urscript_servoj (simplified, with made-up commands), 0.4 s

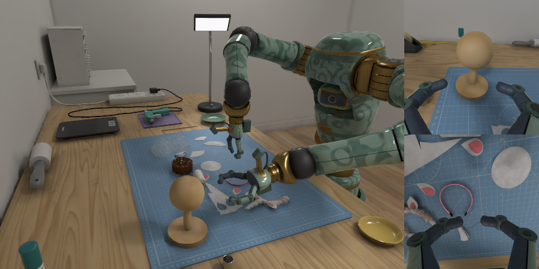R joints 118 0 -124 80 118 -62 160, 435 54 813, 0 0 -100, -7 -100 0, 17, tips 0 -14 84, 0 14 84. L joints 96 61 -115 106 -20 -44 -155, 551 237 845, 98 -6 -21, -6 -100 0, 51, tips 0 31 86, 0 -31 87. Torso joints 251. Camera 750 656 1160, -32 -86 -39, -94 35 0
right: servoj([2.0605, 0.0020, -2.1683, 1.3885, 2.0637, -1.0892, 2.8012])
right: rq_move(202)
right: set_thumb([0.000, -0.014, 0.084])
right: set_index([0.000, 0.014, 0.084])
left: servoj([1.6757, 1.0685, -2.0105, 1.8553, -0.3467, -0.7625, -2.7034])
left: rq_move(98)
left: set_thumb([0.000, 0.031, 0.086])
left: set_index([0.000, -0.031, 0.087])
set_torso([0.251])

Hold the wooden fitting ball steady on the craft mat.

right: servoj([1.9915, -0.0155, -2.1979, 1.3618, 2.0201, -1.0434, 2.8090])
right: rq_move(203)
left: servoj([1.6037, 0.9735, -1.9873, 1.7059, -0.4065, -0.7324, -2.6251])
left: rq_move(172)
left: set_thumb([0.000, 0.019, 0.084])
left: set_index([0.000, -0.019, 0.085])
